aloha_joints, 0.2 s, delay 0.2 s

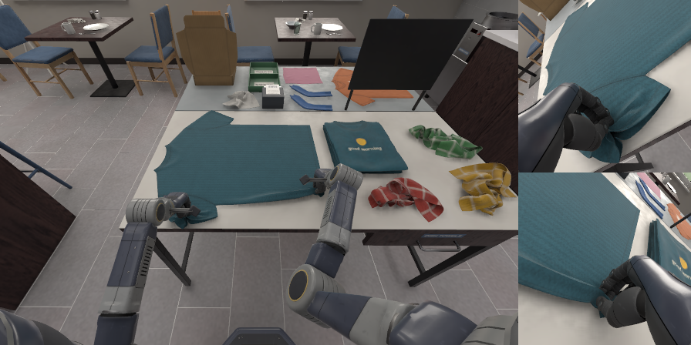R joints -30 36 55 73 -14 -60 -25, 606 -220 816, 1 0 -100, 100 -1 1, 0, tips 16 45 121, 20 59 125, 4 57 124, -12 54 122, -28 56 109. L joints 61 15 -59 96 13 -66 0, 501 253 815, 0 0 -100, -100 1 0, 0, tips 15 -54 118, 21 -56 125, 4 -53 123, -12 -53 122, -28 -55 109. Torso joints 609. Base. Head 0 48. Camera 111 1 1469, 67 0 -74, 0 -100 0
[1.064, 0.254, -1.038, 1.669, 0.224, -1.143, 0.001, 0.00, 0.015, -0.054, 0.118, 0.021, -0.056, 0.125, 0.004, -0.053, 0.123, -0.012, -0.053, 0.122, -0.028, -0.055, 0.109, -0.517, 0.630, 0.964, 1.270, -0.241, -1.051, -0.444, 0.00, 0.016, 0.045, 0.121, 0.020, 0.059, 0.125, 0.004, 0.057, 0.124, -0.012, 0.054, 0.122, -0.028, 0.056, 0.109, 0.609, 0.000, 0.000, 0.000, -0.001, 0.836]

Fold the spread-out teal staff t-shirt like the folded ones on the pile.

[1.062, 0.257, -1.037, 1.674, 0.225, -1.152, 0.004, 0.00, 0.020, -0.073, 0.106, 0.020, -0.037, 0.116, 0.005, -0.047, 0.120, -0.012, -0.051, 0.122, -0.028, -0.054, 0.109, -0.517, 0.629, 0.965, 1.272, -0.244, -1.056, -0.443, 0.00, 0.020, 0.073, 0.105, 0.020, 0.037, 0.116, 0.004, 0.047, 0.120, -0.012, 0.053, 0.122, -0.028, 0.055, 0.109, 0.609, 0.000, 0.000, 0.000, 0.000, 0.836]
